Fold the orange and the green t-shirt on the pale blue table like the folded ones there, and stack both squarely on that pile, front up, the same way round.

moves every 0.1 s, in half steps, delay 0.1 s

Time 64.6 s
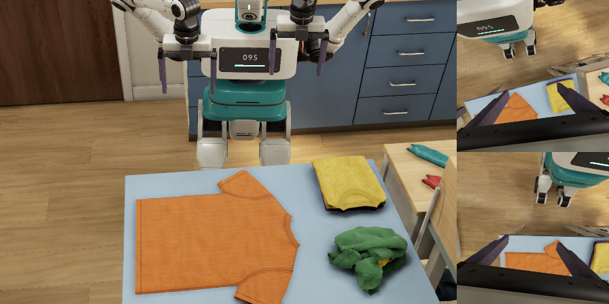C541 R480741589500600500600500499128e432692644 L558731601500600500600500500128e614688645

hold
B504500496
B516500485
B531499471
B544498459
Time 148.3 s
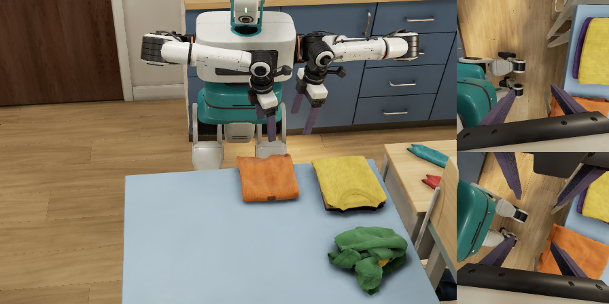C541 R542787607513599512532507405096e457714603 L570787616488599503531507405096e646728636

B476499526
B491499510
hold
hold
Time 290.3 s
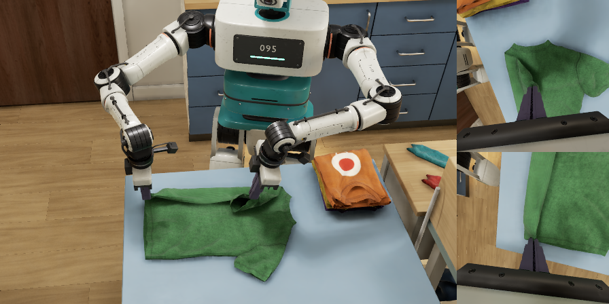C541 R451795535498598520511520403002e425737590 L527788528481596519510522403002e608719546

R499512485504500501500e515492481 L501526467503500503500
R501512488504500501500e514492485 L500526471503500503500
R502512490e511494486 L501526476501500504500
R502512492502500500500 L501526480
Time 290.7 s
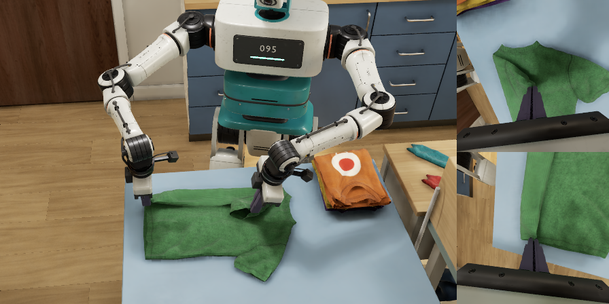C541 R451798532497597524511524404002e428735586 L528794521479595523509525404002e605723546

R500512492 L502524482502498502500
L500514490
R500504500 L500506498500500500500
hold
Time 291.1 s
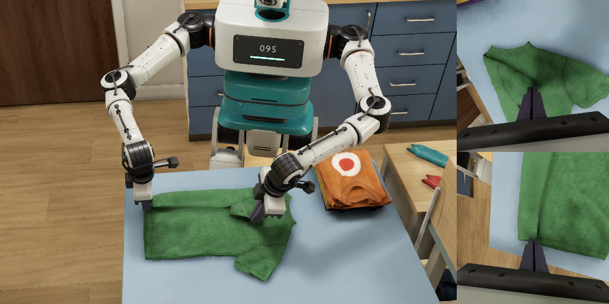C541 R451800530497597525511525404002e430735585 L528799517477594523509526404002e604726546

R500500500
hold
hold
hold
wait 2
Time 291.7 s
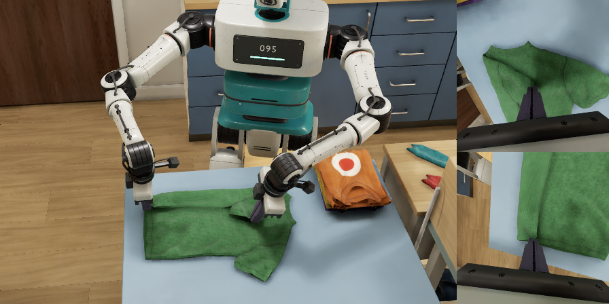C541 R451801530497597525511525404002e430735585 L528799517477595523509526404002e604726546

R500500500502500498500
L498502498
R500504498498500500500 L499506494498500498500
R500508498 L500510492497500497500
R498508498498500500500 L500512490497500497500
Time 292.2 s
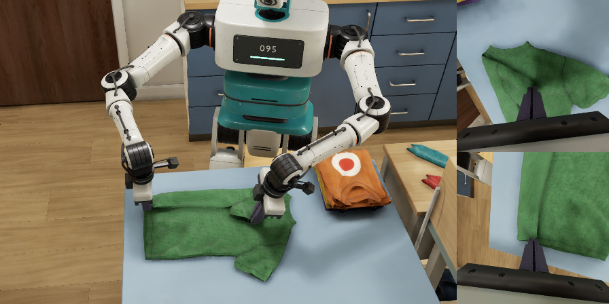C541 R451801530497597525511525404002e430735585 L528799517477595523509525404002e603727546

R501506496496500499500 L500510490497500497500
L500506490495500497500
R500500498498500502510 L500504492495500497510
R499500496498500500507 L501502494498500498507
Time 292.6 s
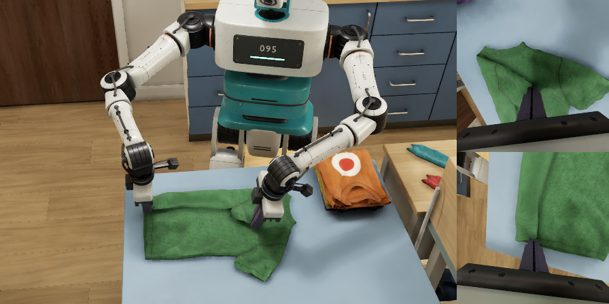C541 R451802529498597523511523403002e429736585 L528801515480596519510522403002e602727546

R499500494500500500514 L501500494500500500514
R501500494 L499500494500500500500
R501498494500500500512 L501500494500500500512
R499500494 L501500496
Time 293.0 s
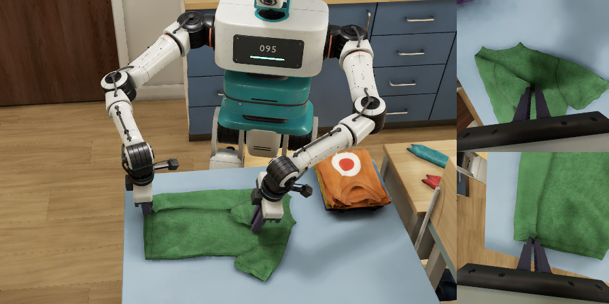C541 R451802528498597522511523403008e430736585 L528802513481596519510521403015e600727546

R501498494498500500518 L501500496498502500500
R501494494496500499500 L501496494497506497500
R502490492492500500504 L500490492493510496504
R500484492492500500500 L500486492493510496500
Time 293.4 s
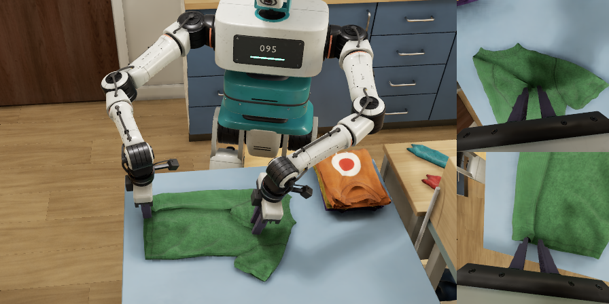C541 R451801527498598521511521403026e430736584 L528801512482597518508520402024e599726546

R500478492492500498500 L499482494493510496500
R500474490492500498500 L500476492491512496500
R503470488492500498504 L498470491491512496504
R501466488492500500500 L500468492493510496500
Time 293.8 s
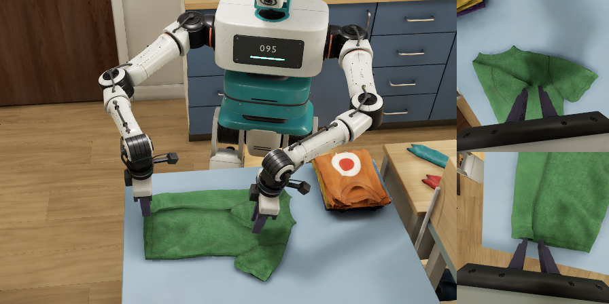C541 R451797525499599515511515402028e428734586 L528797510486598513500513401028e598723545

R500470490494500501500 L500472492495508497500
R501484496 L499484496496506499500
hold
hold
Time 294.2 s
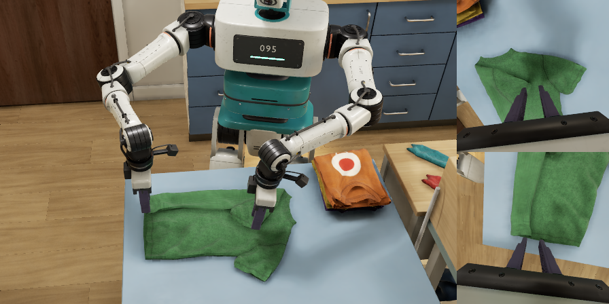C541 R452791523499599510511510401032e427732586 L528792509489599509494509401032e597720545

hold
B507500493
B520500481
B531499471
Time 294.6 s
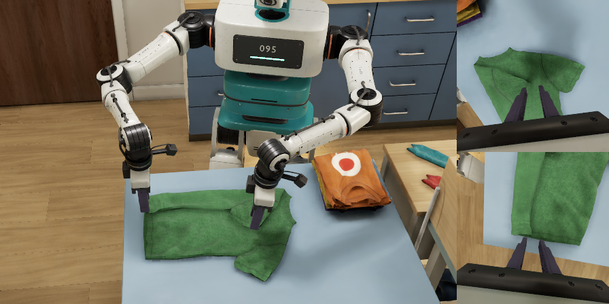C541 R450791523499599510510510401032e427732586 L526791508489599509492508401032e596720544

R497504497 B531499471
B521500481
R502496502
hold
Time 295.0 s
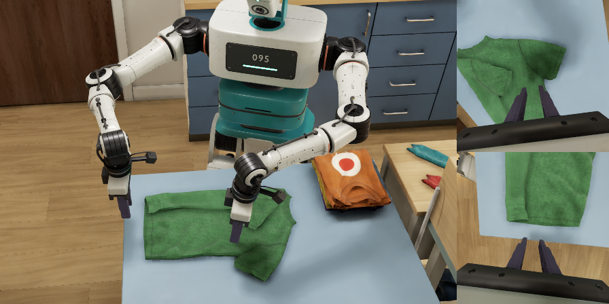C541 R439792518500599511503511401032e420732584 L514792497490599510485509402032e586720528

hold
hold
hold
hold
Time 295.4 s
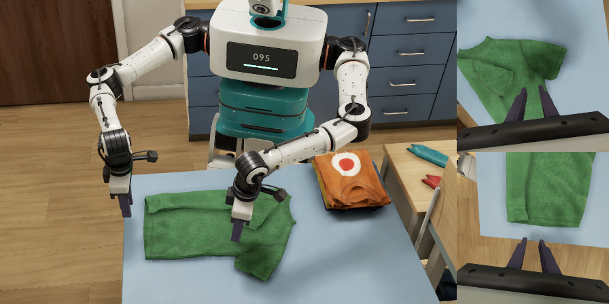C541 R440791518500599510503510401032e421732584 L514792498489599510485509401032e587720529

R516500475498498500500 L515500481498494498500
R530502451496496499500 L527502461497486495500
R533504444494496501500 L533504454495484495500
R531504447494496501500 L531504456495486495500
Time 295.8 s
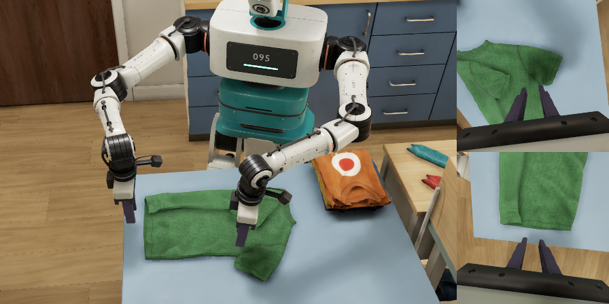C541 R444792512500600509505509401032e424732579 L518792493491599508492507401032e587720529

R530506451494496501500 L526504459495486495500
R527508455494496501500 L525508465495484495500
R523508460494496499500 L524508467495484495500
R521508464494496499500 L522508468495486495500
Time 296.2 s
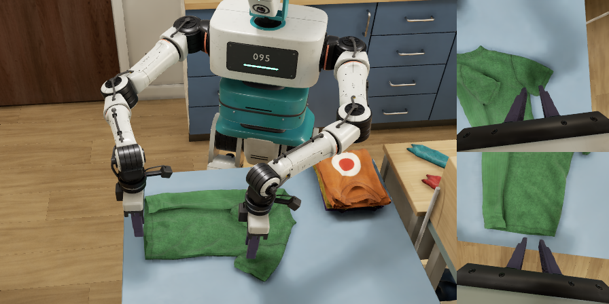C541 R450793501500600505508505400032e433732572 L524793484494600504504504400032e587720529

R518510467494496501500 L519508471495486495500
R516510473494496501500 L516510475495484495500
R514510476 L513512478497488497500
R511514480498498500497 L511514480498494500497
